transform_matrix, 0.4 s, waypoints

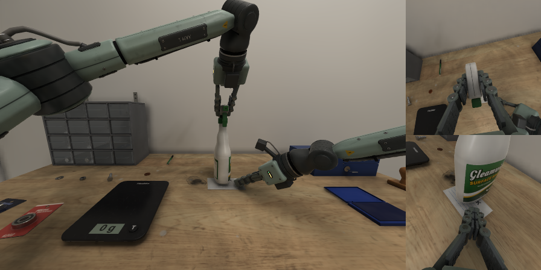R 585 -127 21, 59 54 -60, 67 -74 0, 0. L 629 -70 263, 68 0 -74, 0 -100 0, 24. Camera 160 0 263, 98 0 -18, 0 -100 0
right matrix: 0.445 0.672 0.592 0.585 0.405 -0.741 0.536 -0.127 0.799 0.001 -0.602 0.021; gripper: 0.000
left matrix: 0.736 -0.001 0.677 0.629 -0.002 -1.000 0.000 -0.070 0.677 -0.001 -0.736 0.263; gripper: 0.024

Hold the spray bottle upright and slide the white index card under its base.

right matrix: 0.453 0.668 0.590 0.592 0.408 -0.744 0.530 -0.125 0.793 0.000 -0.610 0.011
left matrix: 0.729 -0.007 0.684 0.629 -0.002 -1.000 -0.007 -0.070 0.684 0.003 -0.729 0.262; gripper: 0.016
